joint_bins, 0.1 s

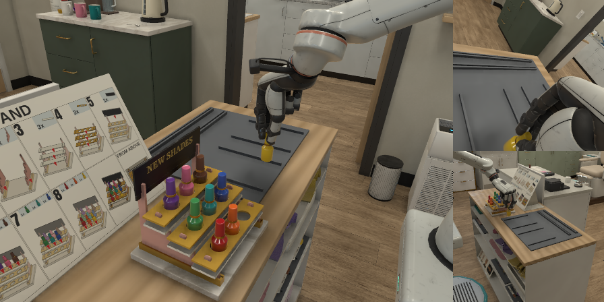R joints -7 -10 128 -60 57 69, 522 -55 141, 2 -2 -100, 62 -78 3, 5, tips 21 53 176, 34 78 178, 9 81 178, -14 60 80, -31 60 72. Torso joints 450. Base. Camera 299 673 509, 36 -79 -49, -90 -44 4

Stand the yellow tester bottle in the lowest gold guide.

114 123 132 124 141 135 0 128 128 128 128 128 128 128 128 128 128 128 128 128 128 128 128 128 128 128
